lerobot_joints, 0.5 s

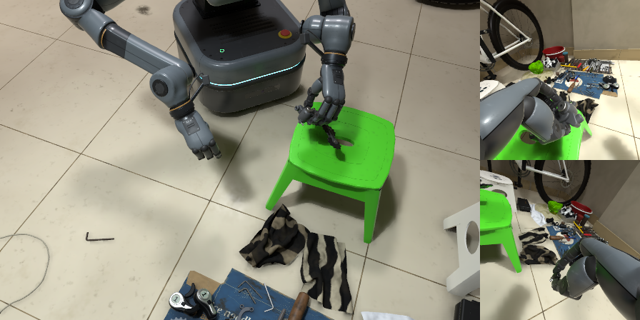R joints 1 74 -24 122 44 -42 54, 532 -292 242, 4 26 -96, 100 -1 4, 0, tips 16 34 123, 24 57 125, 6 45 63, -13 42 56. L joints 25 13 -32 112 18 -77 53, 573 -29 321, 0 -46 -89, -100 8 -3, 23, tips 17 -25 123, 25 -67 124, 6 -63 125, -14 -60 120. Torso joints 17. Camera 1132 -464 1052, -55 23 -81, 39 92 0
{"right_j1.pos": 1.4, "right_j2.pos": 74.4, "right_j3.pos": -23.9, "right_j4.pos": 121.8, "right_j5.pos": 44.4, "right_j6.pos": -41.9, "right_j7.pos": 53.8, "right_grip.pos": 0, "right_thumb_x.pos": 16.0, "right_thumb_y.pos": 33.9, "right_thumb_z.pos": 122.9, "right_index_x.pos": 24.4, "right_index_y.pos": 56.9, "right_index_z.pos": 124.8, "right_middle_x.pos": 5.6, "right_middle_y.pos": 44.6, "right_middle_z.pos": 63.4, "right_ring_x.pos": -13.5, "right_ring_y.pos": 42.0, "right_ring_z.pos": 56.5, "left_j1.pos": 25.1, "left_j2.pos": 13.0, "left_j3.pos": -31.9, "left_j4.pos": 111.6, "left_j5.pos": 17.5, "left_j6.pos": -77.1, "left_j7.pos": 52.5, "left_grip.pos": 24, "left_thumb_x.pos": 16.9, "left_thumb_y.pos": -25.3, "left_thumb_z.pos": 123.2, "left_index_x.pos": 25.3, "left_index_y.pos": -66.7, "left_index_z.pos": 124.3, "left_middle_x.pos": 5.6, "left_middle_y.pos": -63.2, "left_middle_z.pos": 124.7, "left_ring_x.pos": -13.8, "left_ring_y.pos": -60.3, "left_ring_z.pos": 120.5, "t1.pos": 16.9}

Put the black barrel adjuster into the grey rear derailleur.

{"right_j1.pos": 13.3, "right_j2.pos": 82.3, "right_j3.pos": -17.6, "right_j4.pos": 121.8, "right_j5.pos": 82.1, "right_j6.pos": -40.7, "right_j7.pos": 32.1, "right_grip.pos": 0, "right_thumb_x.pos": 19.4, "right_thumb_y.pos": 45.8, "right_thumb_z.pos": 119.0, "right_index_x.pos": 23.4, "right_index_y.pos": 44.8, "right_index_z.pos": 120.4, "right_middle_x.pos": 5.6, "right_middle_y.pos": 44.7, "right_middle_z.pos": 63.4, "right_ring_x.pos": -13.3, "right_ring_y.pos": 41.3, "right_ring_z.pos": 56.9, "left_j1.pos": 23.7, "left_j2.pos": 12.9, "left_j3.pos": -34.3, "left_j4.pos": 109.6, "left_j5.pos": 21.1, "left_j6.pos": -60.7, "left_j7.pos": 64.8, "left_grip.pos": 9, "left_thumb_x.pos": 21.8, "left_thumb_y.pos": -61.4, "left_thumb_z.pos": 108.8, "left_index_x.pos": 23.3, "left_index_y.pos": -45.2, "left_index_z.pos": 116.7, "left_middle_x.pos": 5.6, "left_middle_y.pos": -50.8, "left_middle_z.pos": 119.3, "left_ring_x.pos": -13.8, "left_ring_y.pos": -57.3, "left_ring_z.pos": 119.5, "t1.pos": 16.9}
